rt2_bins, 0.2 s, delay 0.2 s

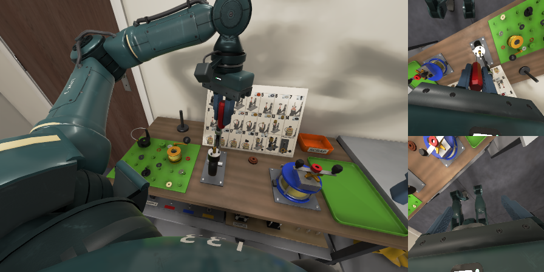R 317 -154 317, 0 0 -100, 0 -100 0, 110. L 381 204 278, 0 0 -100, 22 98 0, 23. Base. Head 37 40. Camera 97 51 482, 61 46 -64, 60 -80 0

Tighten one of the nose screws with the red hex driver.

0 128 128 128 128 128 128 0 128 128 128 128 128 86 254 128 128 128 128 128
